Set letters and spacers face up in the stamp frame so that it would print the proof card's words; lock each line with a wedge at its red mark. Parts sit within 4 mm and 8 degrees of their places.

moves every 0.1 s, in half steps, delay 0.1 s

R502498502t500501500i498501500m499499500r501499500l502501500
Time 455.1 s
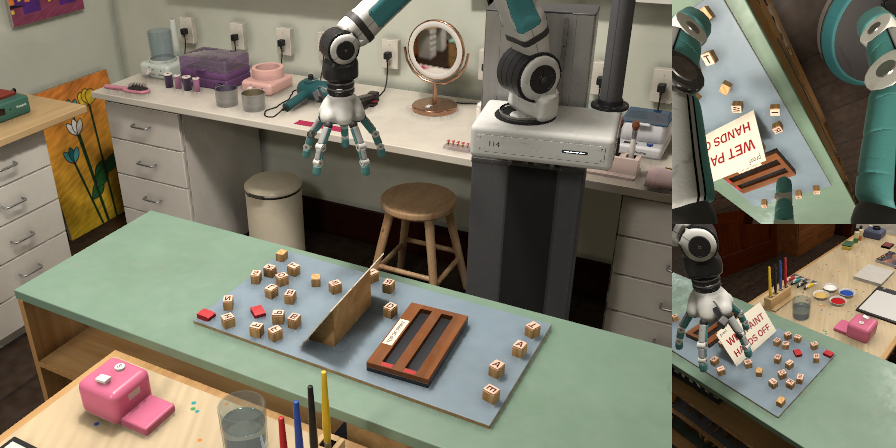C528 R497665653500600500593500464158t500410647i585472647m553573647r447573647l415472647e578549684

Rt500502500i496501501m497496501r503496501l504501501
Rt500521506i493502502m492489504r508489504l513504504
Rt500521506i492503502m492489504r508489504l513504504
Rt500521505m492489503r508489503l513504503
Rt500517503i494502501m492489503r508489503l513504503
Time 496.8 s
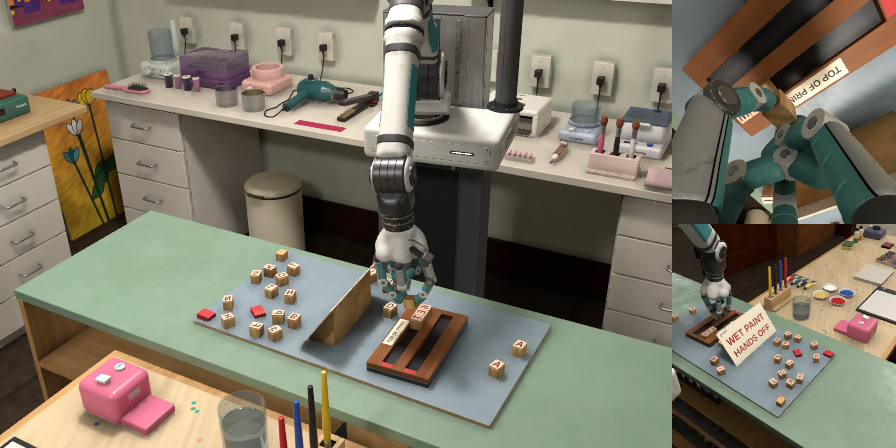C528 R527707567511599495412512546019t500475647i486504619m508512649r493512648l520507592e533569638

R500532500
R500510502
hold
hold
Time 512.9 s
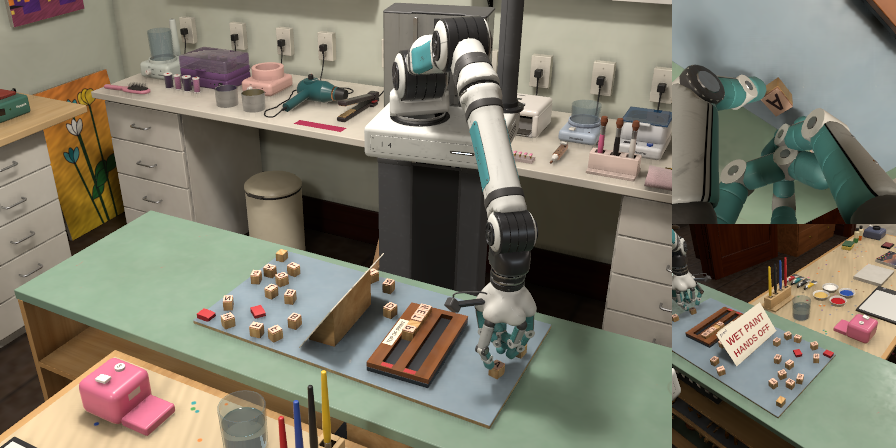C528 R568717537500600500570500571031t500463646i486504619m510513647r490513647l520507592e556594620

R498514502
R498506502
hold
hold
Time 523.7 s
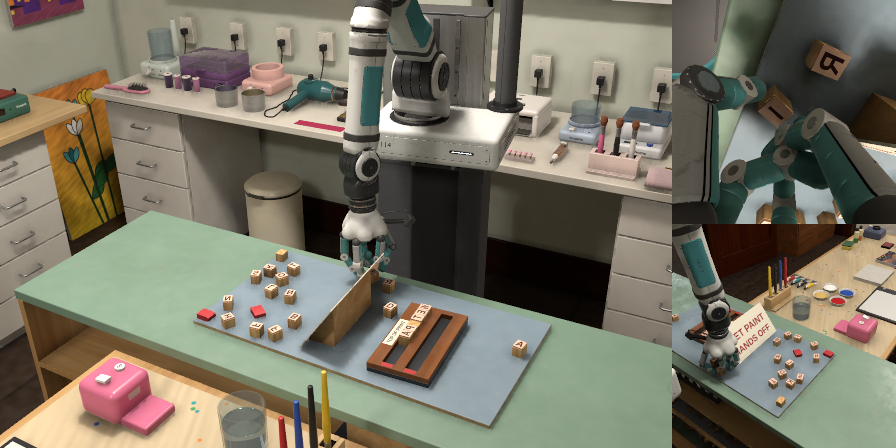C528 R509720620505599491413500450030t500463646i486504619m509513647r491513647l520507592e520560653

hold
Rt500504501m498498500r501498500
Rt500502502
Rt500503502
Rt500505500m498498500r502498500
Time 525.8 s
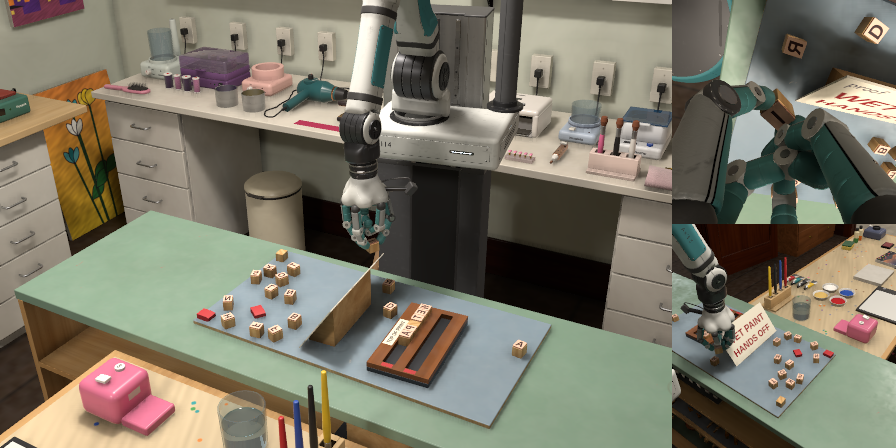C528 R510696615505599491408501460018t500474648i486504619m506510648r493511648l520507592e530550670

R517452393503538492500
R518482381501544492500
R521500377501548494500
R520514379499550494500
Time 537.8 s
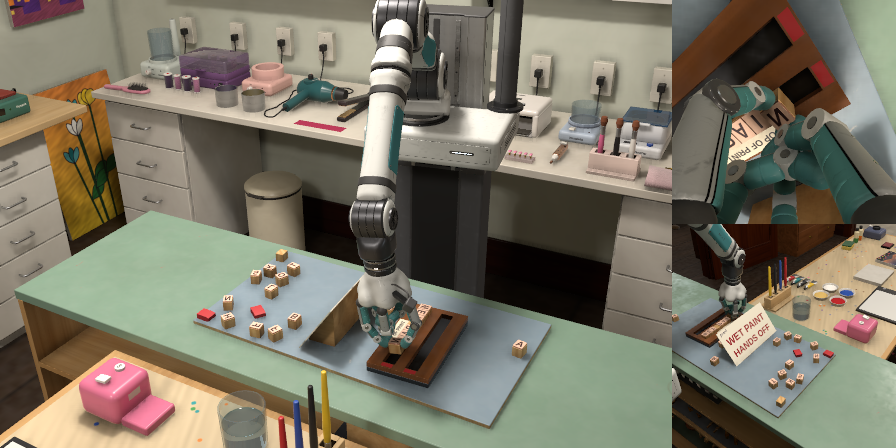C528 R518715550512599494413513547018t500474648i486504619m507510647r493510648l520507592e527584627

R506502501510500519500
R510508501512500523500
R510510501512500523500
R506504503506500517500
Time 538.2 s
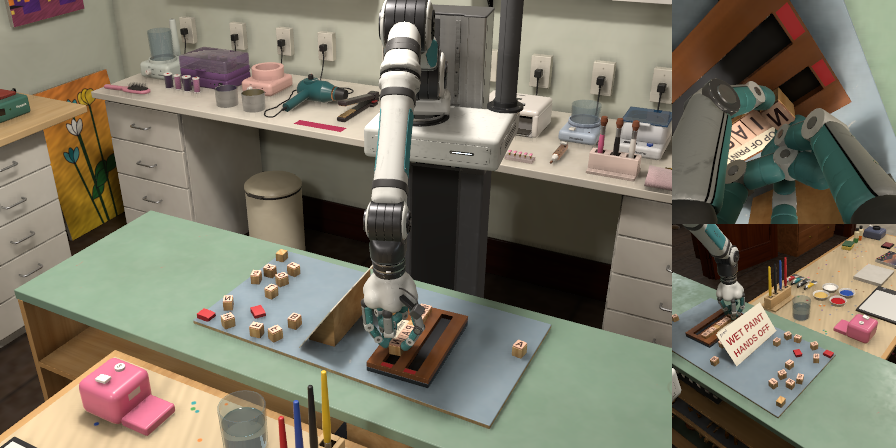C528 R519717550501600500412501547018t500474648i486504619m507510647r493510647l520507592e531586625

R504498504
R499496506500500502500
R500498504
hold
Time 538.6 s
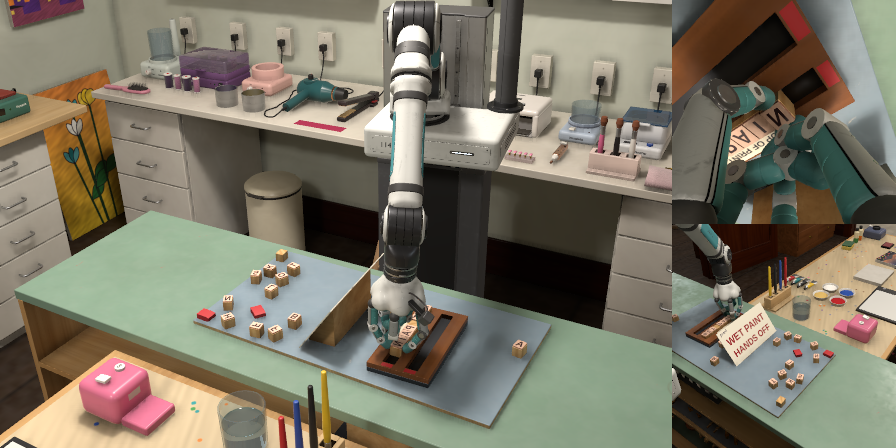C528 R519717550493600503412493547018t500474648i486504619m507510647r493510647l520507592e534586624

hold
Rt500497499m502502500r498502500
Rt500495500
hold
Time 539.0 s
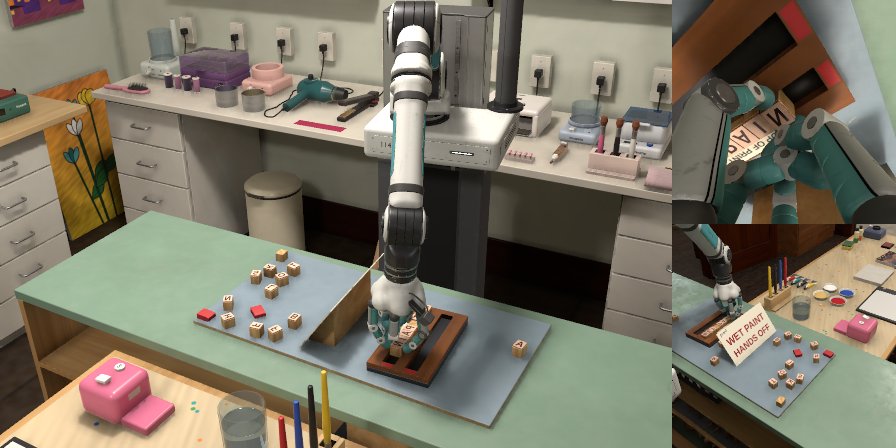C528 R520717550493600503412492547020t500473647i486504619m507511647r493511647l520507592e534587624

Rt500495500m502502500r499501500
Rt500495500m501501500
Rt500495500m501501500
Rt500495500r499501500
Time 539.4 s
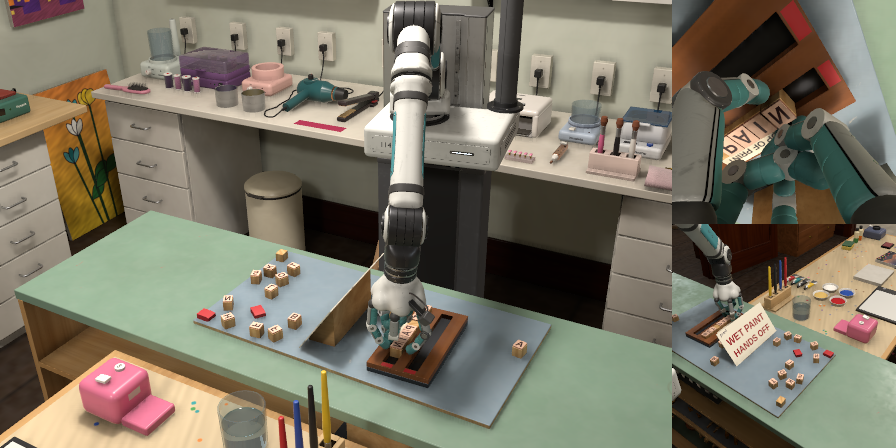C528 R520717550493600503412492547027t500466647i486504619m509512647r491512647l520507592e534587624

hold
Rt500499499m500501499
Rt500501499r500500499
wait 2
R498470504500498500500
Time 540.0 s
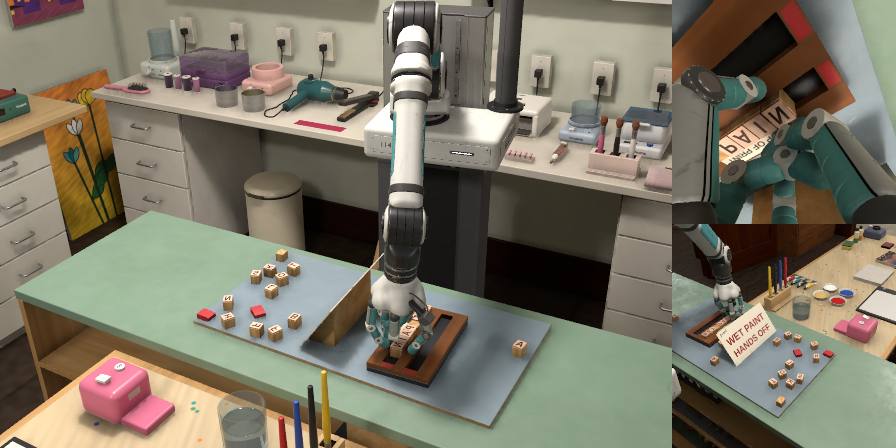C528 R520717550493600503412492547030t500464647i486504619m509513646r491513647l520507592e534587624

R495440508500496498500
R488410521500496498500
R476398538500496498500
R460404560
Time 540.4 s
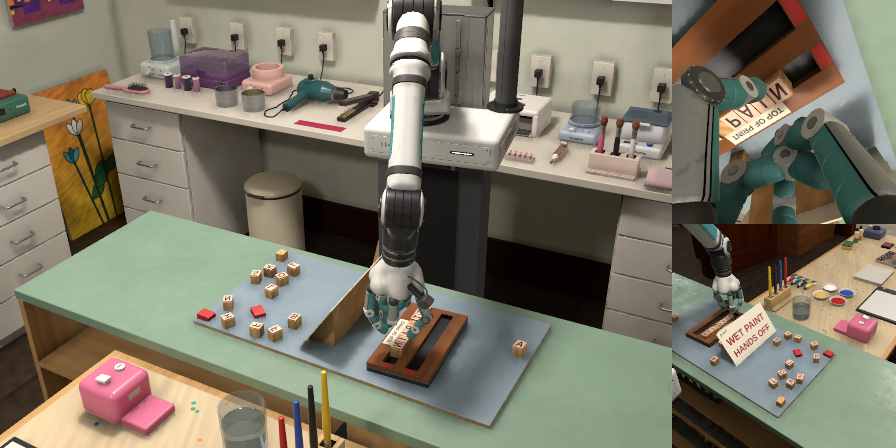C528 R519707552494600503411493545030t500464647i486504619m509513646r491513646l520507592e534579628

R445424583498500498500
R433452600
R429478607500502498500
R426502609500504498500
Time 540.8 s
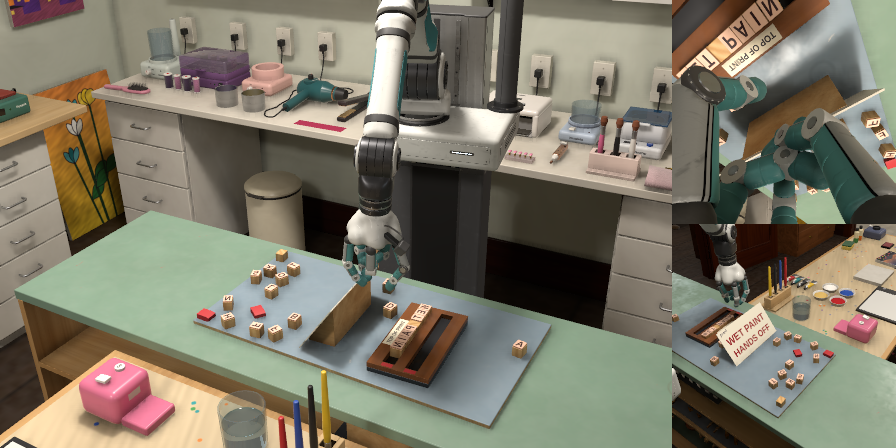C528 R508691568495600501411495544030t500464647i486504619m509513646r491513646l520507592e530564644

R426516609500506498500
R426524609500506498500
R428530609500508498500
R428534609500510498500
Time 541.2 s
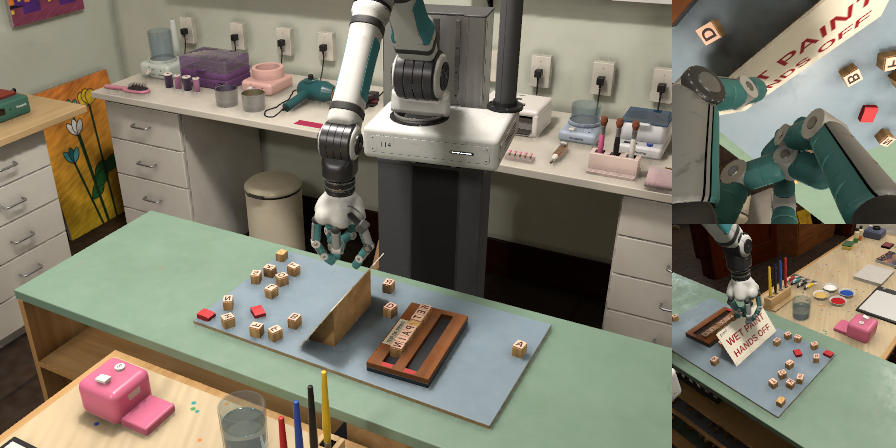C528 R492693590497600501412497548030t500464647i486504619m509513646r491513646l520507592e524558655

R431538607500510498500
R431540605500512498500
R431544604500516498500
R436550598498518500500
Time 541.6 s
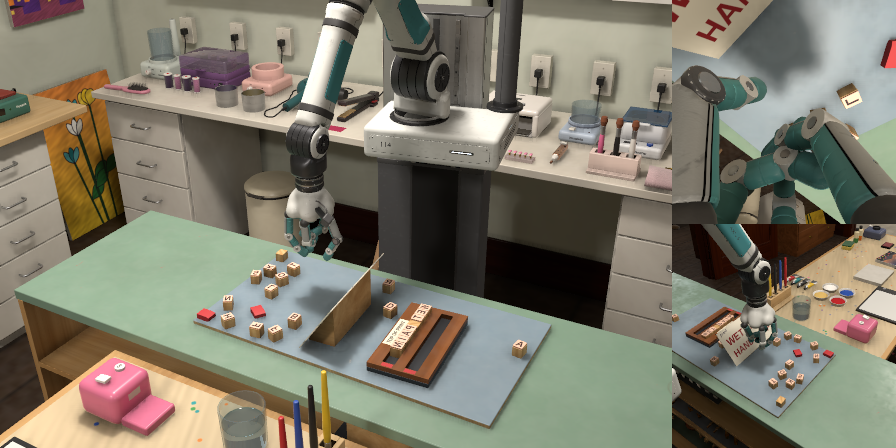C528 R476703616499600501417499556030t500464647i486504619m509513646r491513646l520507592e512558662

R443554587500516500500
R462550560500512500500
R478542534
R492526515
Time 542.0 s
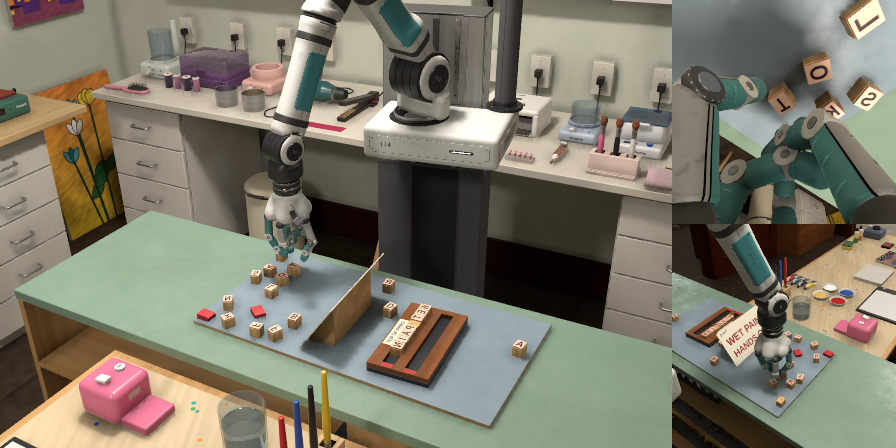C528 R466713630501600500423501564030t500464647i486504619m509513646r491513646l520507592e503561664

hold
hold
hold
hold
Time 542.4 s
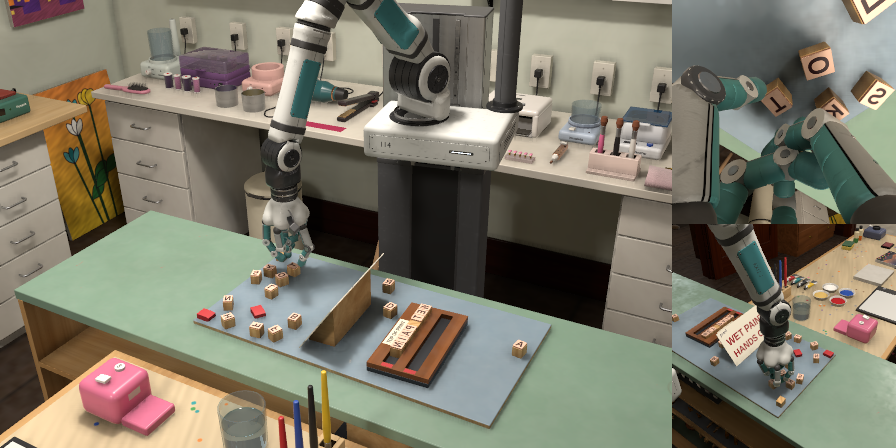C528 R465716632500600500423500564030t500464647i486504619m509513646r491513646l520507592e501563663

hold
R500508500500502500500
R502518502
R502520502
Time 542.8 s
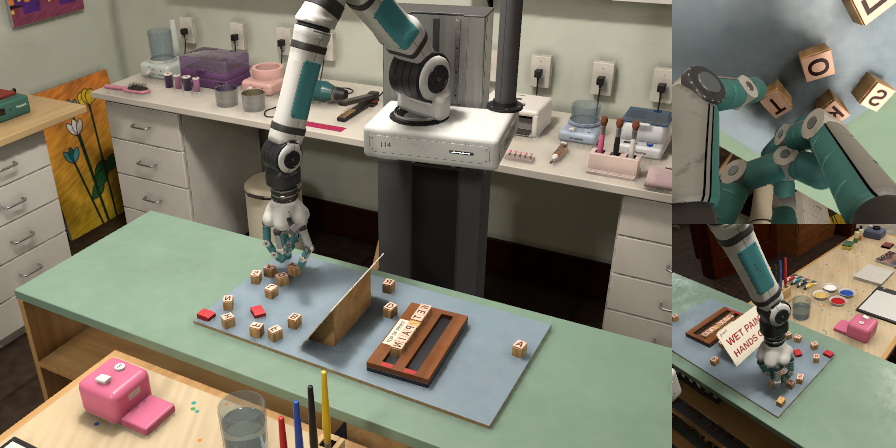C528 R465717632500600500424500564030t500464647i486504619m509513646r491513646l520507592e501564663

R500516502
hold
hold
hold
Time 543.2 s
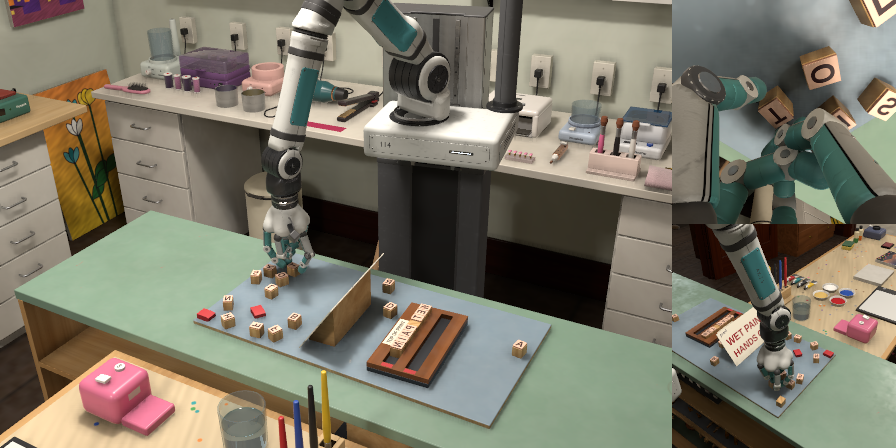C528 R465720632500600500424500565030t500464647i486504619m509513646r491513646l520507592e499566661

Rt500502502m499498500r501498500
hold
Rt500503501m499498500
Rt500506500m499498500r502498500
Rt500507499m498498500r502498500
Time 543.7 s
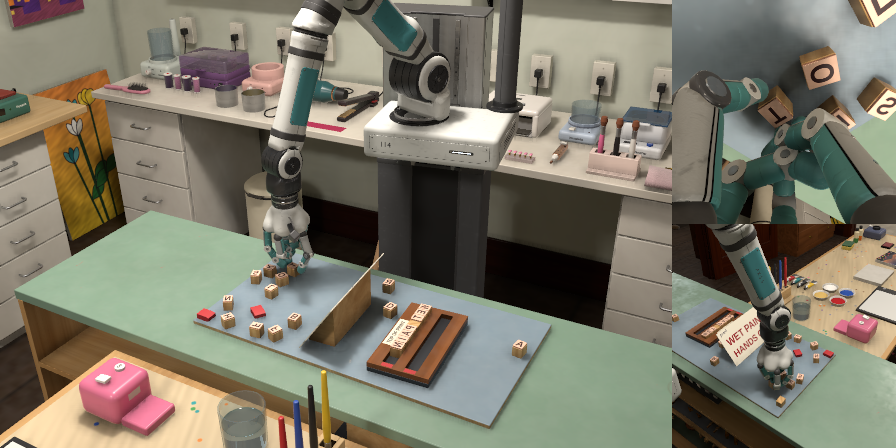C528 R465720632500600500424500565025t500466648i486504619m508512646r492511646l520507592e499566661

Rt500507499m498498500
Rt500506499m498498500r501498500
Rt500507497r502497499
Rt500509497m499498500r501497500
